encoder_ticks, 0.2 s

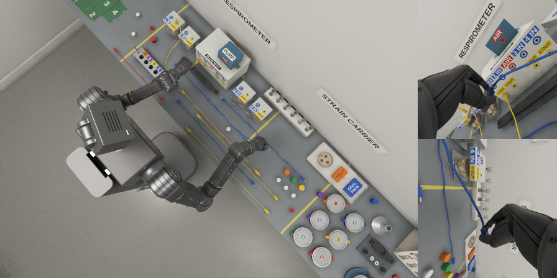R joints 1 30 -1 114 0 -65 -24, 516 -395 202, 26 -68 -68, 93 37 -3, 3, tips 12 29 104, 13 52 106, 6 37 56, -9 35 50, -18 34 45. L joints -2 16 -16 114 -21 -53 28, 524 202 163, 43 19 -88, -90 0 -44, 4, tips 13 -27 104, 13 -50 106, 6 -37 56, -9 -35 49, -18 -34 45. Torso joints 859. Base. Camera 222 -301 1428, 9 10 -99, 74 -67 0
2064,2394,2037,3340,2050,1309,1770,3,12,29,104,13,52,106,6,37,56,-9,35,50,-18,34,45,2029,2225,1861,3343,1811,1448,2367,4,13,-27,104,13,-50,106,6,-37,56,-9,-35,49,-18,-34,45,859,0,0,2048

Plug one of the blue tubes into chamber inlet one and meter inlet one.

2064,2394,2038,3339,2050,1310,1770,0,12,35,102,14,46,104,6,37,55,-9,35,50,-17,34,45,2029,2225,1861,3343,1810,1447,2366,0,13,-34,102,14,-43,104,6,-37,56,-9,-35,50,-17,-35,45,859,-1,45,2048
